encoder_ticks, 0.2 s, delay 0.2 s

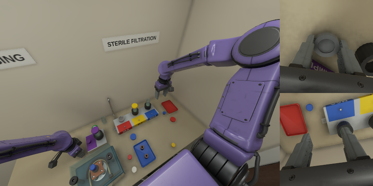R joints 163 29 -10 109 -14 -62 22, 451 -400 231, 0 0 -100, 8 100 0, 56. L joints 120 21 21 107 -55 -37 1, 457 204 18, 0 0 -100, 88 47 0, 44. Torso joints 825. Base. Camera 122 -41 696, 63 -36 -69, -50 -87 0
3907,2376,1939,3283,1889,1348,2298,56,3413,2283,2287,3262,1425,1629,2059,44,825,0,0,2048

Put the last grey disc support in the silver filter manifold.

3906,2376,1938,3283,1888,1348,2298,56,3473,2299,2350,3230,1546,1494,2025,40,825,0,0,2048
